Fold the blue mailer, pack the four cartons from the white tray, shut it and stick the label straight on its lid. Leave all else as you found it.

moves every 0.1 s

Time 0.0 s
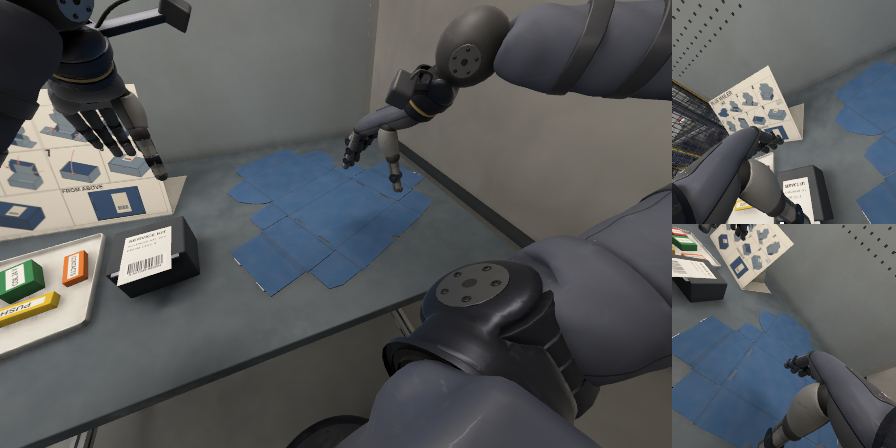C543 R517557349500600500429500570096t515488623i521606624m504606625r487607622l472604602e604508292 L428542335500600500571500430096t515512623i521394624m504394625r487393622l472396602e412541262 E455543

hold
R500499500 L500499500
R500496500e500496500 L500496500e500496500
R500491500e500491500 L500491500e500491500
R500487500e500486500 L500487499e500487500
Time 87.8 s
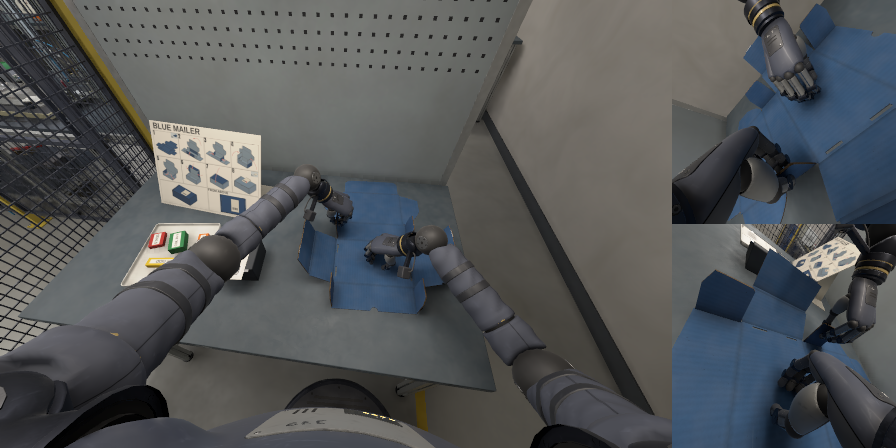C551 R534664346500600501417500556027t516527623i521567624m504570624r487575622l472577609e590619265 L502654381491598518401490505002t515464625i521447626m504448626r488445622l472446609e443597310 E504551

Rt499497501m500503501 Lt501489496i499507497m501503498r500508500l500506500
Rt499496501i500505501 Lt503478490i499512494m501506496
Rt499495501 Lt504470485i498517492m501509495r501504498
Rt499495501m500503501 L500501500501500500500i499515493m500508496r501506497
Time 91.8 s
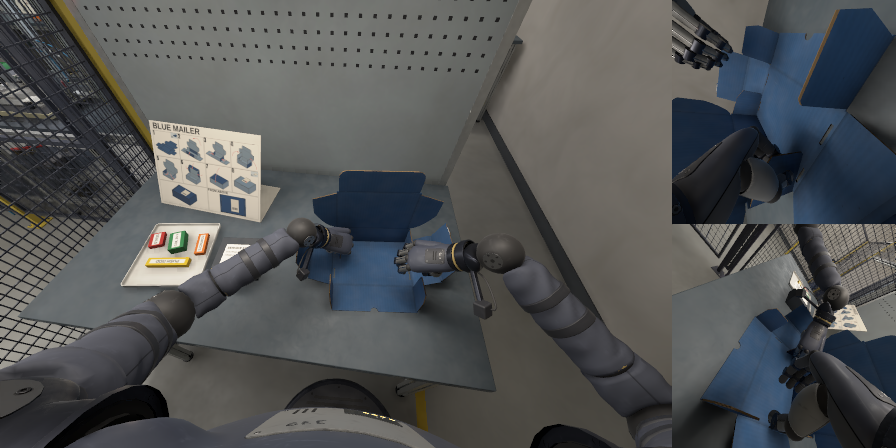C551 R553639324507594533401501516040t515520624i521574625m504574625r487575622l472577609e618604244 L502661360494584554401486510000t516458622i518445626m503450624r488454620l472452609e420613289 E504551

R521520482509486496500
R510529493504493498500
R503531499
R501527501
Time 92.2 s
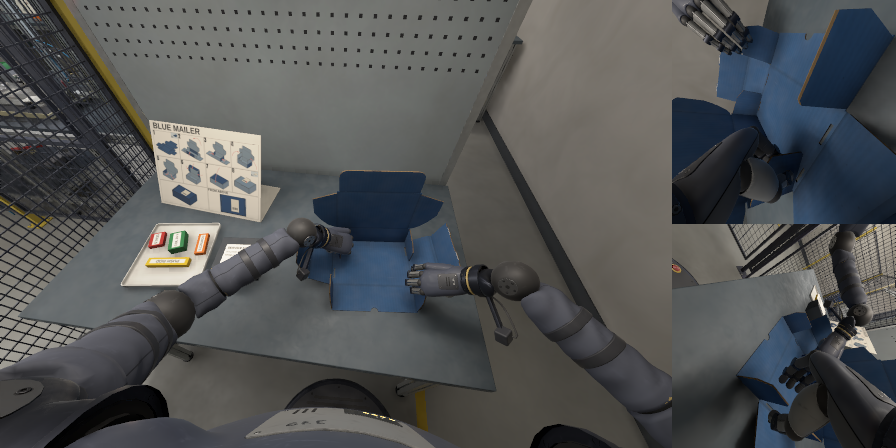C551 R560649319505590543400504502040t515519624i521574625m504574625r487575622l472577609e623600235 L502661359494584554401486510000t516458622i518445626m503450624r488454620l472452609e420613289 E504551

R500516501
hold
hold
hold
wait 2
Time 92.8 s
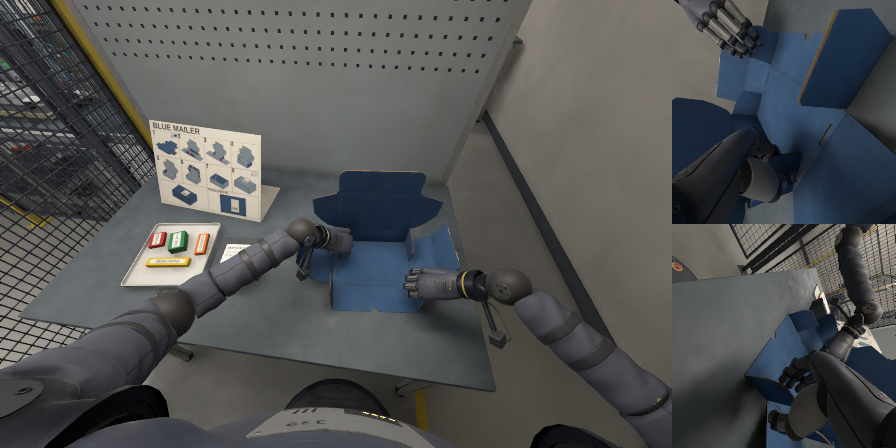C551 R560653319505590543400505502040t515519624i521574625m504574625r487575622l472577609e622601235 L502661359494584554401486510000t516458622i518445626m503450624r488454620l472452609e421613289 E504551

R500501503
hold
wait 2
Rt500504500i500496500m500495500r500494500l500495500
hold
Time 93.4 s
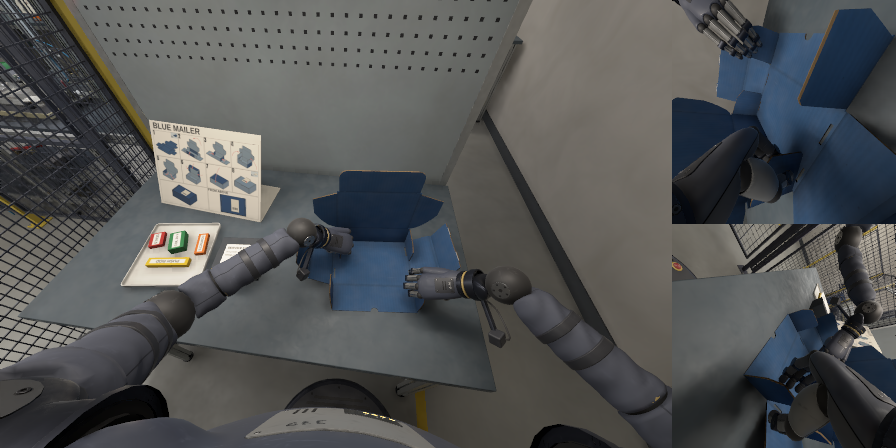C551 R560653320505590543400505502038t515520624i521574625m504573625r487574622l472576609e622601235 L502661359494584554401486510000t516458622i518445626m503450624r488454620l472452609e421613289 E504551

Rt500504500i500496500m500495500r500494500l500495500
Rt500503500i500496500m500495500r500494500l500495500
Rt500503500i500496500m500495500r500494500l500495500
Rt500503500i500496500m500495500r500494500l500495500
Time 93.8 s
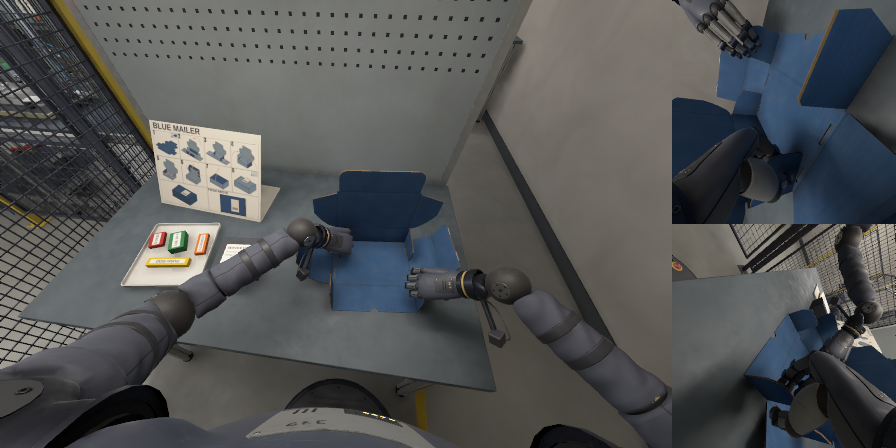C551 R560653320505590543400505502028t515525624i521568625m504566626r487565622l472569609e622601235 L502661359494584554401486510000t516458622i518445626m503450624r488454620l472452609e421613289 E504551

Rt500503500i500496500m500495500r500494500l500495500
Rt500503500i500496500m500495500r500494500l500495500
Rt500504500i500496500m500494500r500494500l500495500
Rt500504500i500496500m500494500r500494500l500495500
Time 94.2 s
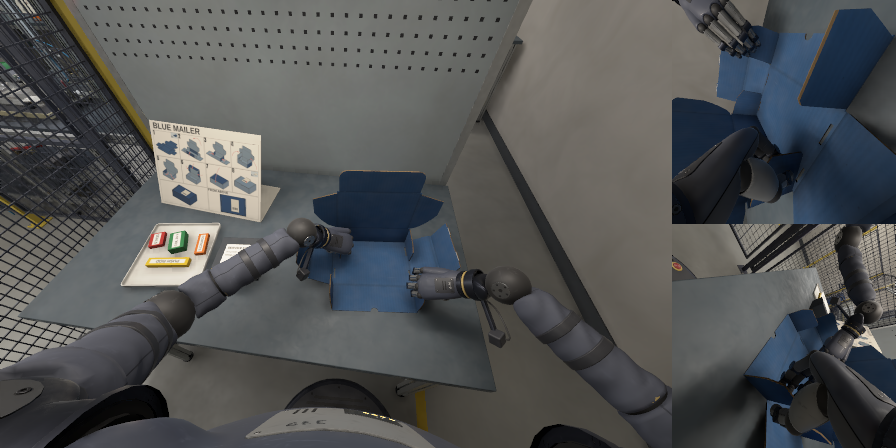C551 R560653320505590543400505502019t515528624i521563625m504560626r487558622l472563609e622601235 L502661359494584554401486510000t516458622i518445626m503450624r488454620l472452609e421613289 E504551

Rt500504500i500495500m500494500r500494500l500495500
Rt500504500i500495500m500494499r500495500l500495500
Rt500504500i500495500m500494499l500495500
Rt500504500i500495500m500496500l500495500
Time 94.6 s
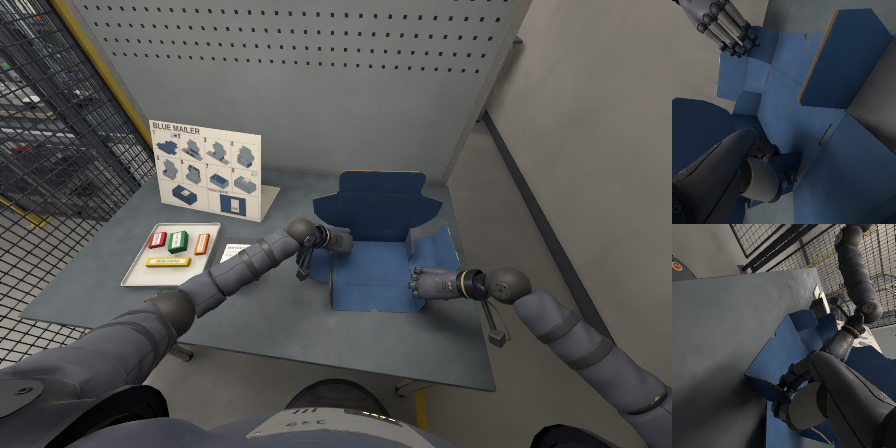C551 R560653320505590543400505502007t515533624i521557625m504553625r487552622l472557609e622601235 L502661359494584554401486510000t516458622i518445626m503450624r488454620l472452609e421613289 E504551

Rt500504500i500495500l500496500
Rt500504500i500495500
Rt500504499i500498499m500498499r500496500l500496500
Rt501515494i500493496m500495497l500496500
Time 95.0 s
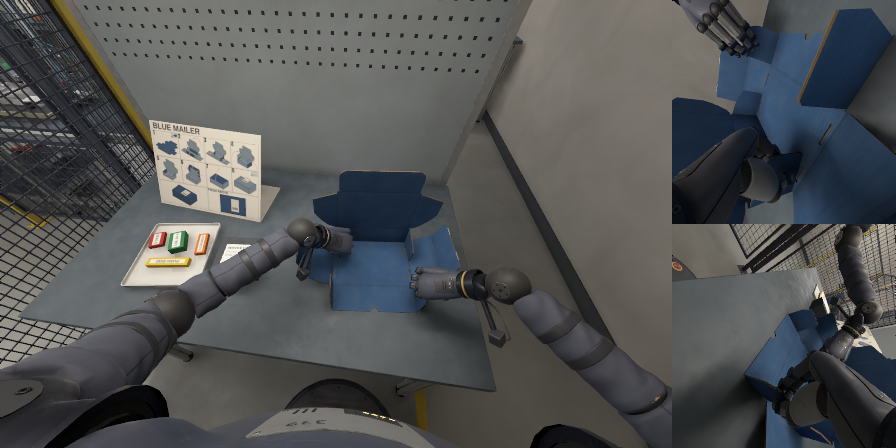C551 R560653320505590543400505502001t515536625i521553626m504551626r487551622l472552609e622601235 L502661360494584554401486510000t516458622i518445626m503450624r488454620l472452609e421613289 E504551

Rt503526489i499488494m501492496
Rt503528487i499486493m501491495r501495497
R500500503498500500500i499486494m501491495r502494497
R499500505495500500500t503527487m500490495
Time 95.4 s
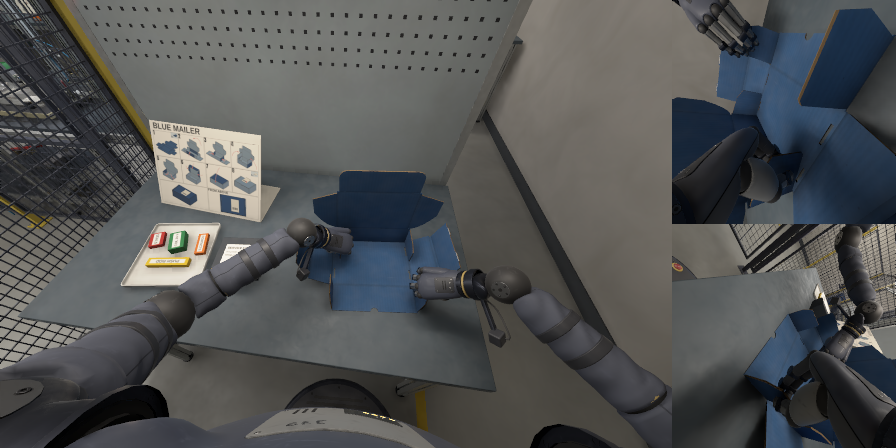C551 R560653320505591542400505502000t516538624i521552624m505550625r487548622l472549609e621601236 L502661360494584554401486510000t516458622i518445626m503450624r488454620l472452609e421613289 E504551

R499499509492500500500r501495498
R499498513489501500500r501496498
R500499516486501500500
R500499518484500500500
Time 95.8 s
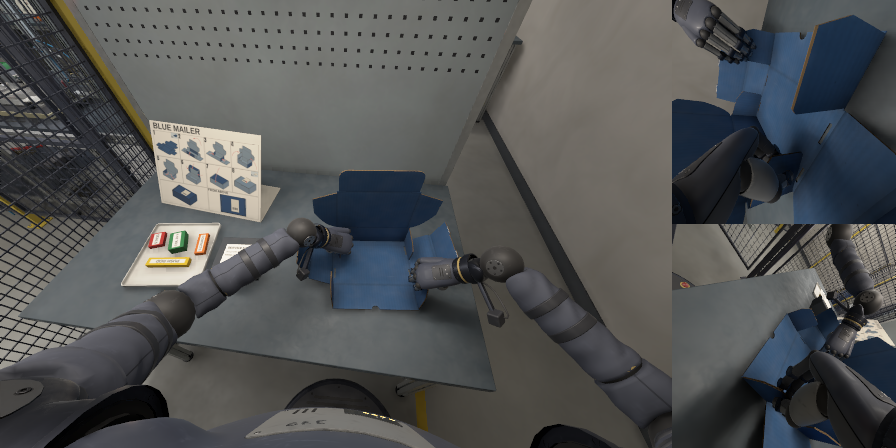C550 R559652324505596527400505502000t516538624i522550624m504550625r488548622l472549609e619604246 L502661360494584554401486510000t516458622i518445626m503450624r488454620l472452609e421613289 E504551

R500500520484500500500 L498508500
R499502521485501500500
R499504520487501500500t502529486i497490495
R499506520490500500500
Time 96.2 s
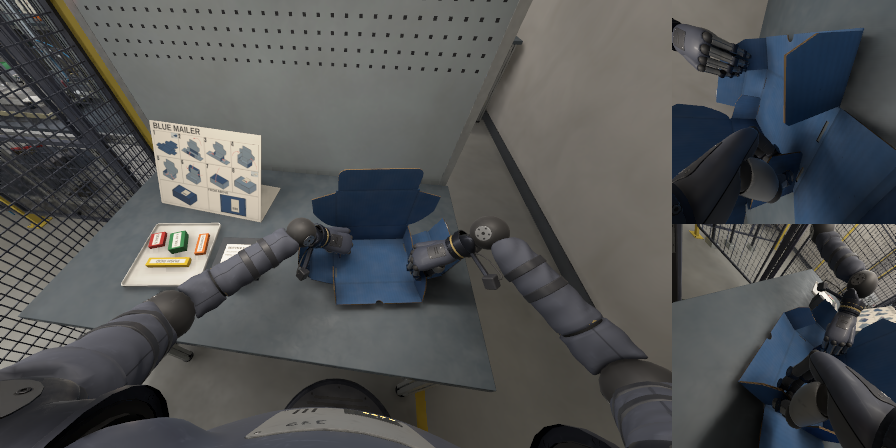C550 R559651331505600506400505500000t516537624i522549624m504549625r488549622l472549609e613605260 L501661360494584554401486510000t516458622i518445626m503450624r488454620l472452609e421613289 E504551

R499510520493501500500
R500514520497501500500r501493496
R500517518i501488495m501492496r501494497
R500518516
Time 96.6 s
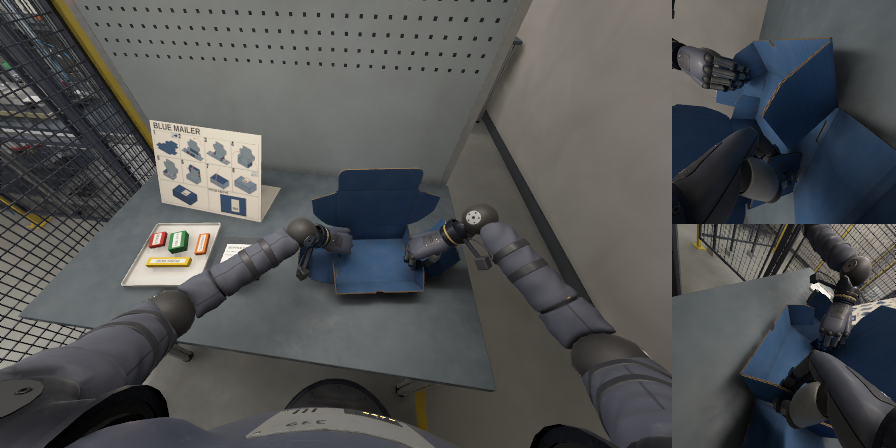C550 R559653338505600500400505500000t515537623i520549623m504550625r488550623l472549609e608605269 L501661360494584554401486510000t516459622i518445626m503450624r488454620l472452609e421613289 E504551

R500519513
R501520511
R501521507 L499509499502500501500
R501521503 L499510499509499501500
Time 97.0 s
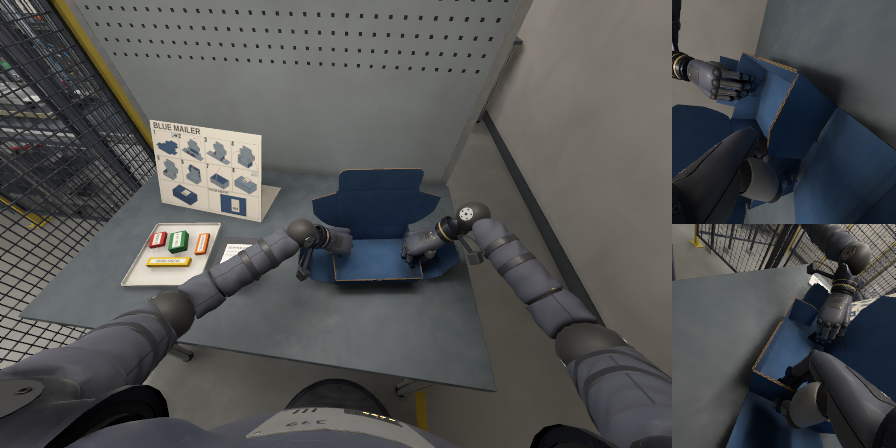C551 R559657343505600500400505500000t514537623i523549624m505550626r488551623l473549609e604606272 L502661360494583556401486510000t516458622i518445626m503450624r488454620l472452609e421614288 E504551

R501518499t505529487i496489494m500491495l500498499 L498511498514498501500
L497512498516498502500
L497512498516498502500
L497512499516498502500
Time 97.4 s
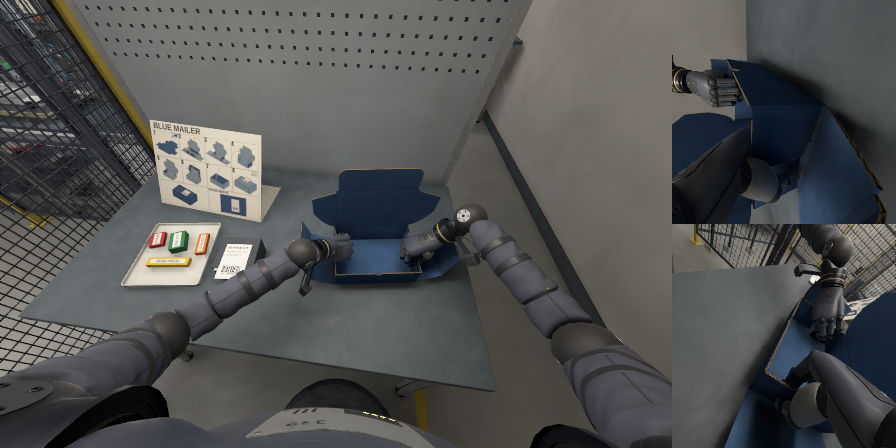C550 R559659344505600501400505500000t512538623i518549623m505550626r488551623l472548609e604606273 L501661360492567574401484503000t515458622i518446626m503449625r488453621l472452609e419619279 E504551

L496512499512498501500
Rt509529487l500500501 L496511500506499502500
hold
hold
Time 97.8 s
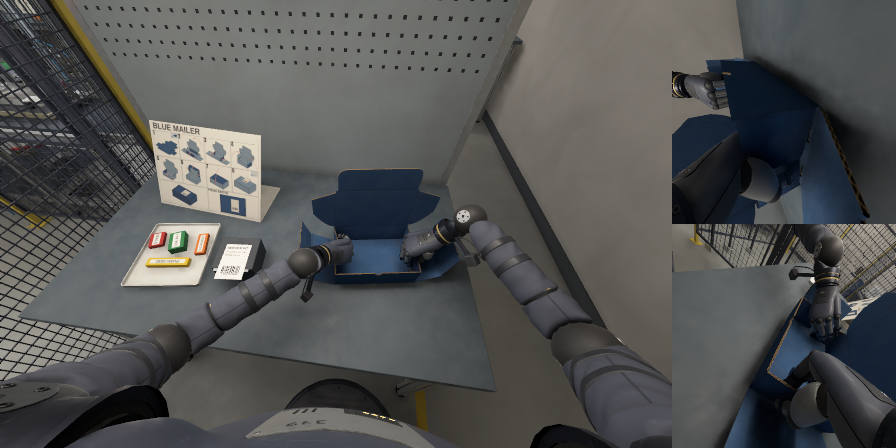C551 R559659343505600501400505500000t512538623i518549623m505550626r488551623l472549610e603606272 L501661359490561579401483501000t515458622i518446626m503449625r488453621l472452609e420621275 E504551

L496511500504500501500
R501508497499501500500t509529487l499499499 L496510500
R501505496 L497508500504501501500
R502504493499503500500 L498507501504502501500
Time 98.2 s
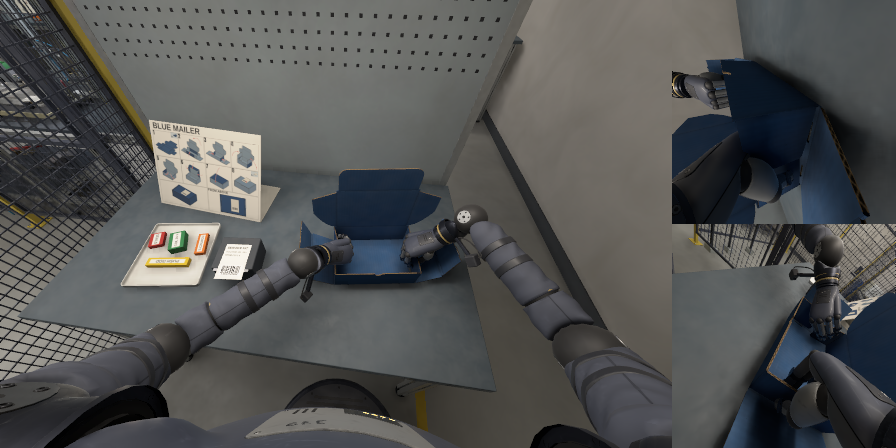C551 R559659342505600501400505501000t513538623i518549623m505550626r488550623l472549609e604606272 L501661359491561579401483502000t515458622i518446626m503449625r488453621l472452609e420621275 E504551

R502505492499504500500 L498507501504503501500
R501505491499505500500 L499507502504504501500
R501505490499506500500 L500508502504505501500
R501505489500505500500t509529487i502488495r500495497l498500500 L500508503504505500500
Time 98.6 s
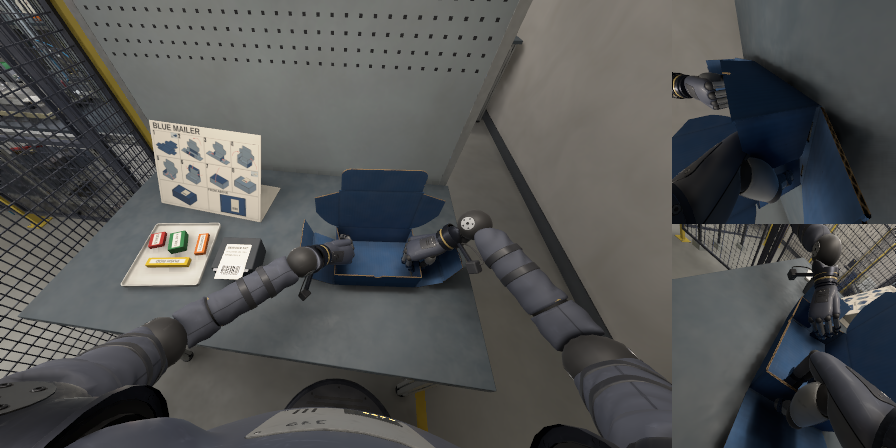C551 R559659339505600500400505508000t513538623i518550623m505550626r488550623l472549609e606607268 L503661359496560580402483508000t516458622i518446626m503449625r488453621l472452609e418619278 E504551

R501505490500505500500 L500508503503505500500
R501505492499504500500 L499508504503504501500
R501505495499503500500i496490495r501496498l499499500 L498508504503503501500
R500506497 L497509504
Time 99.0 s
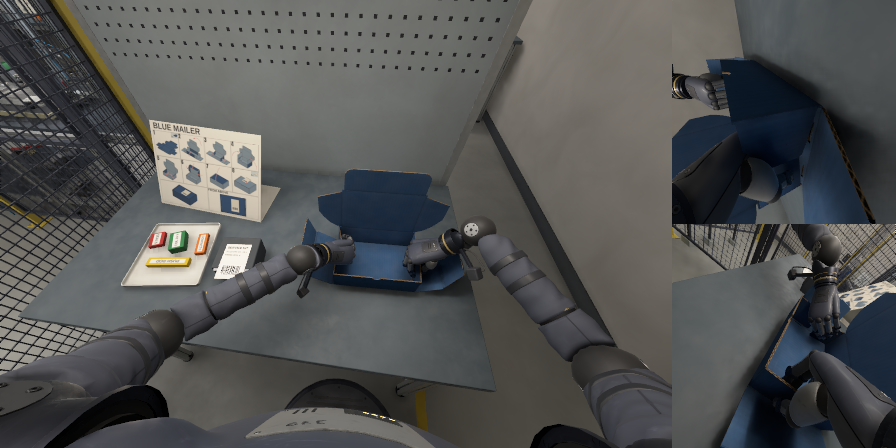C550 R559659336505600500401505513000t515538624i522550624m505550625r487549622l470550610e608608264 L504661359501560580402483513000t516458622i518446626m503449625r488453621l472452609e417617281 E504551

R500508498m500491495r501497499l501498499 L497511503
R500509499i499488494 L497512503
hold
hold
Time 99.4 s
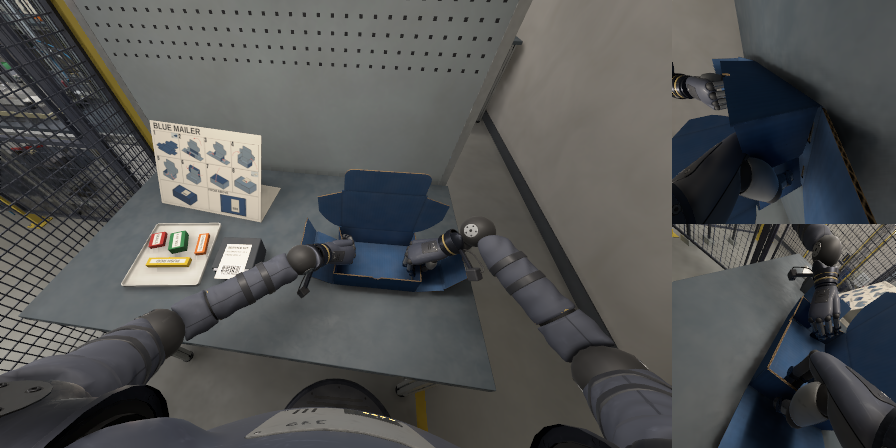C550 R559660337505600500401505513000t515538623i521550624m504550625r487550622l471549609e608608264 L505661360501560580402484513000t516458622i518446626m503449625r488453621l472452609e417617282 E504551

hold
R500506498t505522491i499491496m500493496r500497499
R500504498t502508498i499497499m500498499r500499500l501500500
R500503498t500499500i500501500m500501500r500501500l500501500
R500499499500501500500t500498500i500502500m500502500r500502500l500502500
R501486502502501503500t501497500i500503500m500503500r500504500l500503500
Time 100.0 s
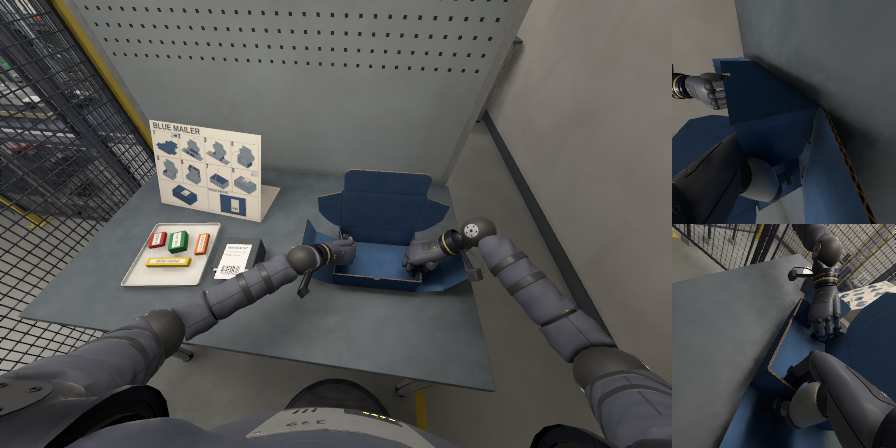C550 R559659336505600500401505513001t514535624i521552624m504552626r487551622l471550609e608608263 L505661359501560580402484513000t516458622i518446626m503449625r488453621l472452609e417617281 E504551

R502470506505500506500t501497500i500504500m500504500r500505500l500503500
R509457510506501510500t501492500i500510501m501511500r500514499l499514500
R517452513505503513500t500495500m500511500r500513500l500514500
R533457515502506515500i500507501r501508499l501509500
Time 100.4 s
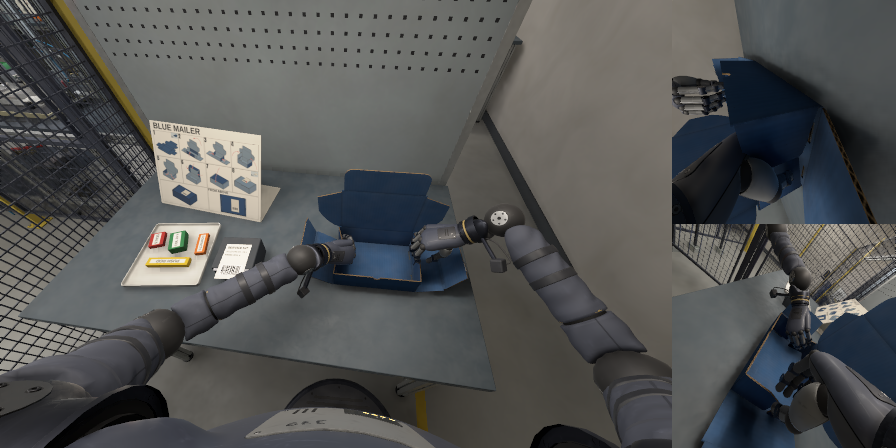C550 R563641340491599508402490515017t515529624i521561625m504561626r487563622l470562609e613604261 L505661360501560580402484513000t516458622i518446626m503449625r488453621l472452609e417617281 E504551

R547468514499509517500l502505500
R557484509500510520500i500502500
R560501503503510523500l501502500
R552522499504508522500
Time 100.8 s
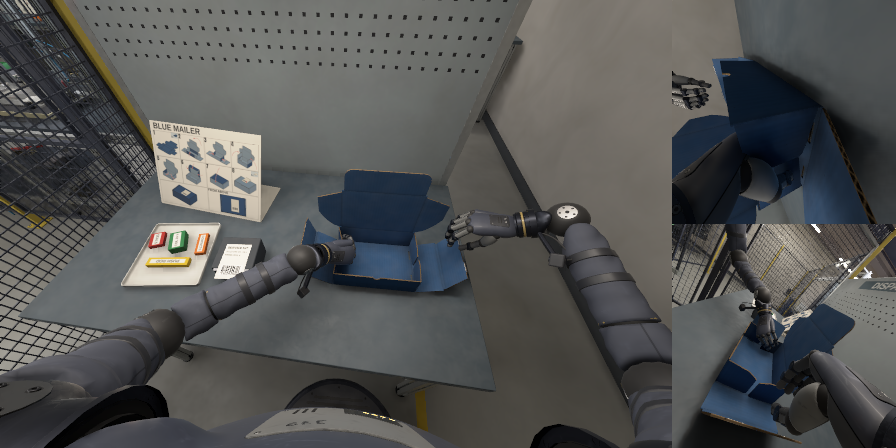C550 R585632343463592513412461528020t515529624i521564625m504565626r488565621l472566609e618601256 L504661360501560580402484513000t516458622i518446626m503449625r488453621l472452609e417617281 E504551

R538540498505506517500
R515553500503504509500
R497557502
R490549503499500500500
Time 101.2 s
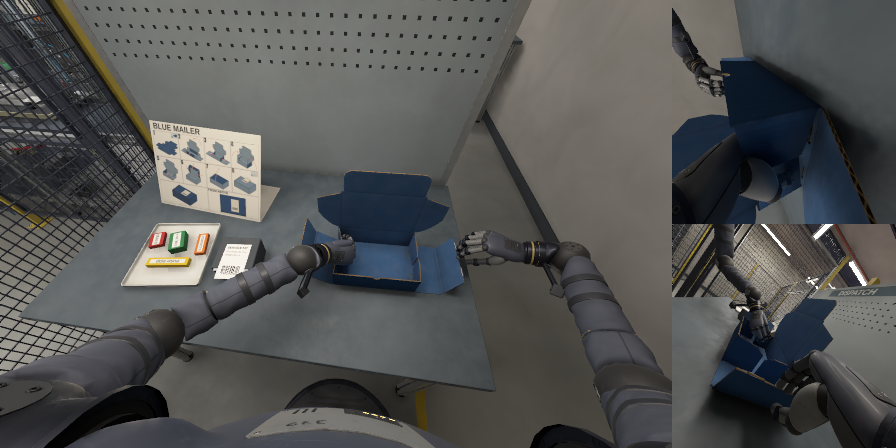C550 R594650343448583521423444530019t515529624i521564625m504562624r488565621l472567609e611607259 L504661360501560580402483513000t516458622i518446626m503450625r488453621l472452609e417617282 E504551

R490542501
R488534499m500508504
R487522501m500514508r499508504
Rm499519510r499512505
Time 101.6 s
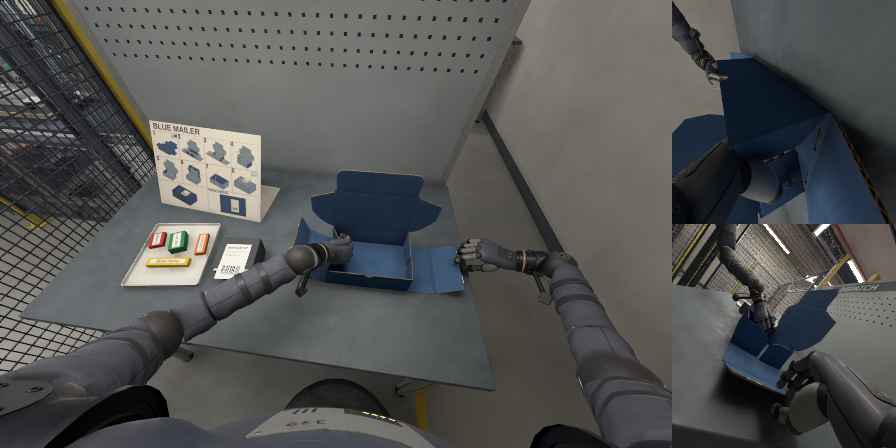C550 R595659343449583523423444531013t515529624i521564625m505550617r488554617l472567609e608608262 L502661361499558581402482511000t516461623i518447626m504452624r488455620l472452609e416617281 E504551

Rm499523511r499514506
R486511501m499525512r498516507
R488510501t500496500i500504500m499527512r498522506l500505500
R498506500499497499500t500493500i500508500m499530507r499520504l500508500
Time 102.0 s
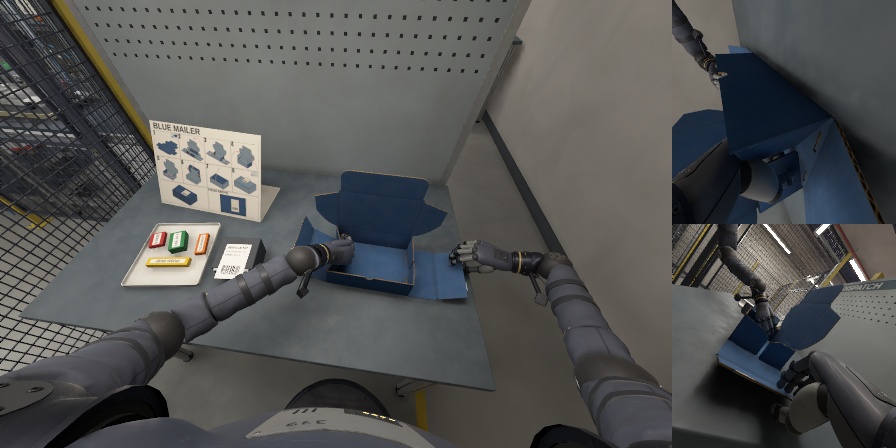C550 R592661342449583521423445531025t515528624i521565625m504571628r487569623l472568609e607609262 L504661360500558581402483512000t516460623i518447626m503451624r488455620l472452609e417617281 E504551

R517492499502496499500i500507500m500504498r500506499
R511486496508489498500m500496497r501498498
R497483495514483497500m501491497
R484489496514482497500
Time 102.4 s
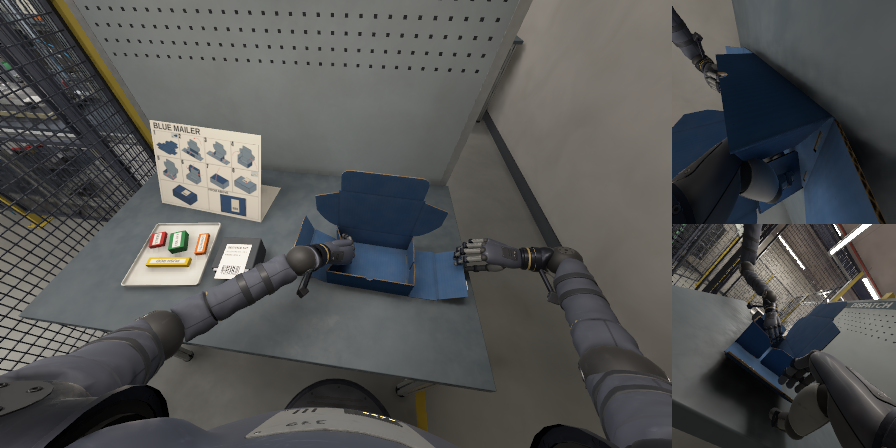C550 R595655340448582524418445512036t515522624i521572625m504574626r487573622l472574609e609606264 L504661360501558581402483513000t516460623i518447626m503451624r488454620l472452609e416617281 E504551

R478498498512485498500
R478508501507491499500m500499500
R480515503
R483517504
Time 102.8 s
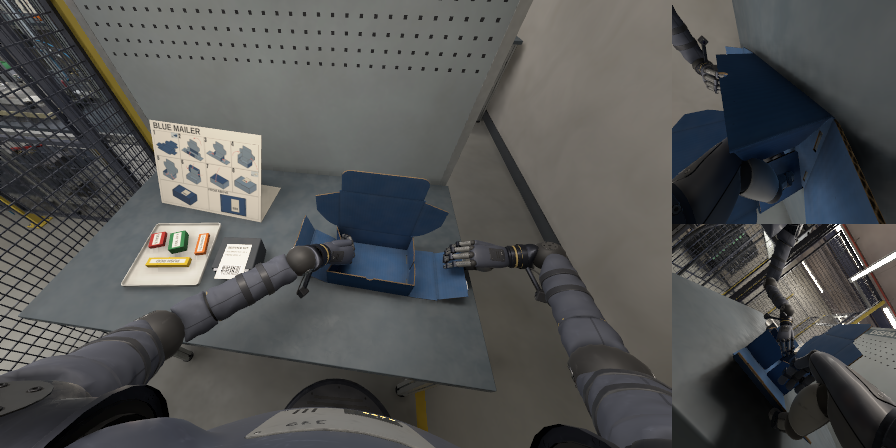C550 R586657340446580525416446493035t515522624i521572625m504572625r488573621l472574609e607608265 L504661360501558581402483513000t516460623i518447626m503451624r488454620l472452609e417617281 E504551

R486515503
R492509502
R497504502
hold
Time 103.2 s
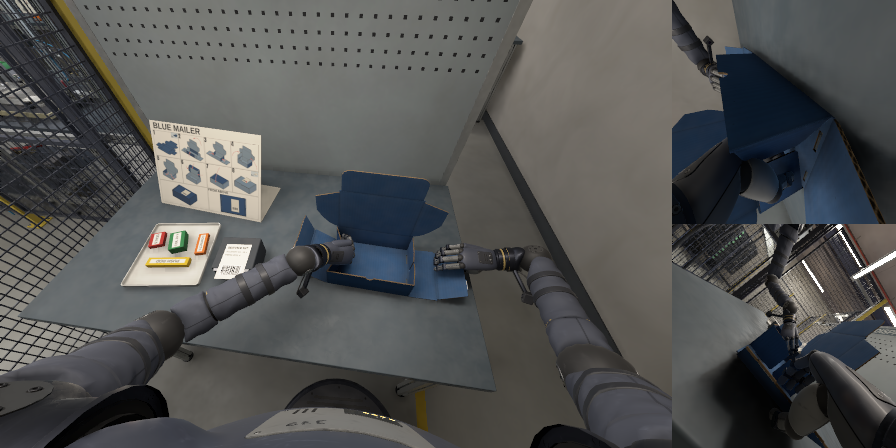C550 R582661340446580525416446493035t515522624i521572625m504572625r488573621l472574609e604610265 L504661360501558581402483513000t516460623i518447626m503451624r488454620l472452609e417617281 E504551

hold
Rt500503500i500496500m500496500r500496500l500496500
Rt500504500m500495500l500495500
Ri500496500r500496500l500495500
Rt500503500i500496500m500495500r500496500l500495500
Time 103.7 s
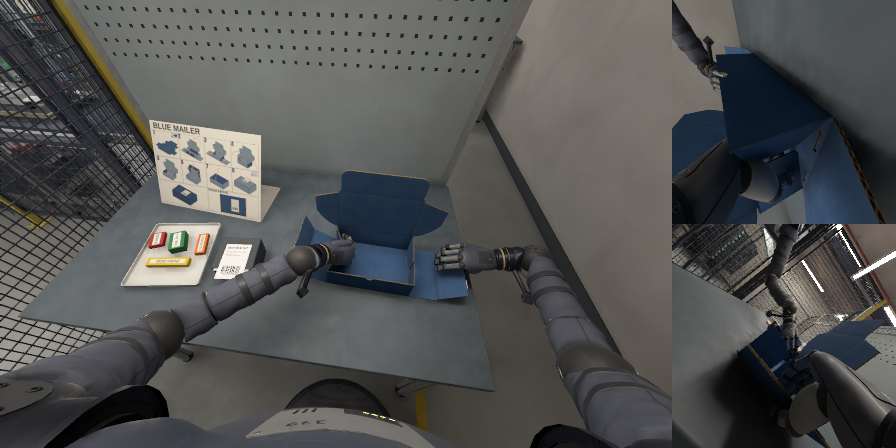C550 R582661340446580525416446493027t515526624i521568625m504567625r488569621l472569609e604610265 L504661360501558581402483513000t516460623i518447626m503451624r488454620l472452609e417617281 E504551

Rt500503500i500496500m500495500r500496500l500495500
Ri500496500m500495500r500496500l500494500
Rt500503500i500496500m500495500r500496500l501494500
Rt500503500i500496500m500495500r500496500l501494500
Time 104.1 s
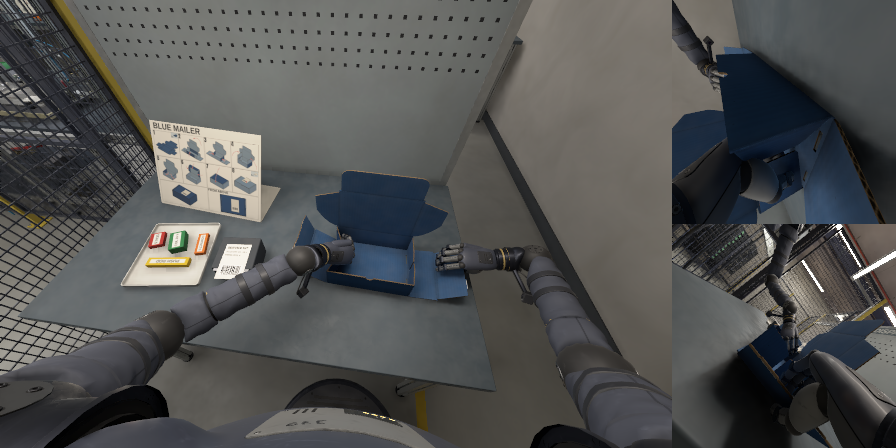C550 R582661340446580525416446493018t515528624i521563625m504561625r488564621l472562609e604610265 L504661360501558581402483513000t516460623i518447626m503451624r488454620l472452609e417617281 E504551

Rt500503500i500495500m500495500r500496500l500494500
Rt500504500i500495500m500495500r500496500l500495500
Rt500504500i500495500m500495500r500496500l500495500
Rt500504500i500495500m500495500r500496500l500495500
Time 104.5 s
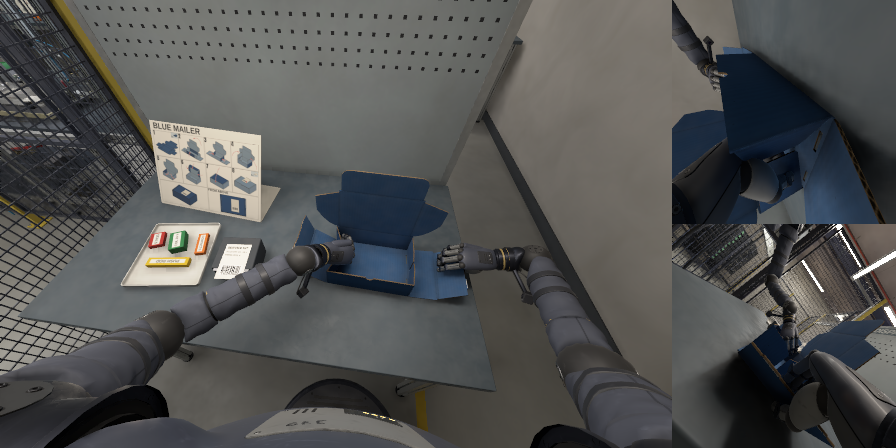C550 R582661340446580525416446493008t515533624i521557625m504554625r488559621l472556609e604610265 L504661360501558581402483513000t516460623i518447626m503451624r488454620l472452609e417617281 E504551

Rt500504500i500495500m500495500r500495500
Rt500504500i500495500r500495500
Rt500504500i500495500r500495500
Rt500503499i500497499r500492500l500496500
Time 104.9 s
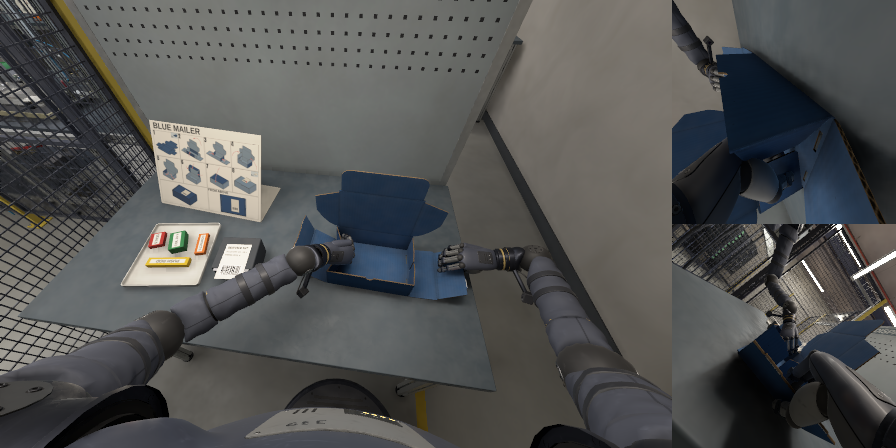C550 R582661340446580525416446493002t515535625i521553626m504550625r488553622l472553609e604610265 L504661360501558581402483513000t516460623i518447626m503451624r488454620l472452609e417617281 E504551

Rt501509497i499495497m500498499
Rt501516494i499492495m500497498
R500500501500500499500t501517494i499492496m500497498
R495491502499502493500i499489496m500495498
